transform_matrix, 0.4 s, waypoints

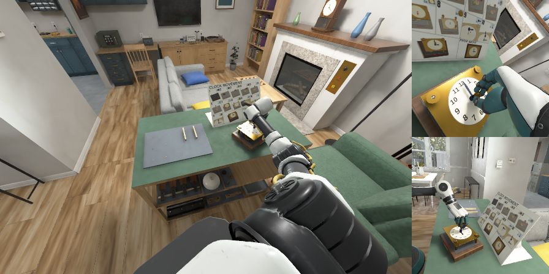R 425 -704 126, 0 0 -100, 45 -89 0, 7, tips 16 35 124, 23 57 125, 6 56 125, -10 43 56, -22 42 51. Base. Head -35 46. Camera 57 -54 698, 57 -40 -72, -58 -81 0
matrix: 0.893 0.450 0.003 0.425 0.450 -0.893 -0.001 -0.704 0.002 0.002 -1.000 0.126; gripper: 0.007; thumb: 0.016 0.035 0.124; index: 0.023 0.057 0.125; middle: 0.006 0.056 0.125; ring: -0.010 0.043 0.056; little: -0.022 0.042 0.051
base: 0.000 0.000 0.000
head: -0.619 0.800

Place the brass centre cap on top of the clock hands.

matrix: 0.893 0.451 -0.003 0.423 0.451 -0.893 0.003 -0.704 -0.001 -0.004 -1.000 0.120; gripper: 0.000; thumb: 0.016 0.045 0.121; index: 0.022 0.051 0.123; middle: 0.006 0.052 0.123; ring: -0.010 0.042 0.056; little: -0.021 0.042 0.051
